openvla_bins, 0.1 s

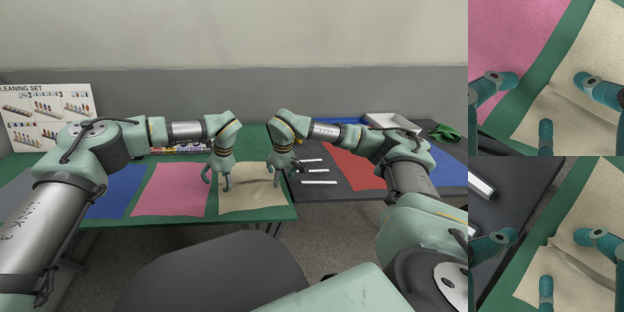R 178 80 612, 14 71 69, -99 17 2, 68, tips 0 -42 146, 36 21 146, -37 21 146. L -56 94 592, -14 73 67, 41 -57 71, 67, tips 0 42 147, 36 -21 146, -36 -21 147. Base. Head -17 43. Camera 506, 0 -73 -69

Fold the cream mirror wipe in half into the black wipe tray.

128 128 128 128 128 128 122 128 128 128 128 128 128 128 128 128 128 129 129 128 128 128 122 128 128 128 128 128 128 128 128 128 128 128 128 128 128
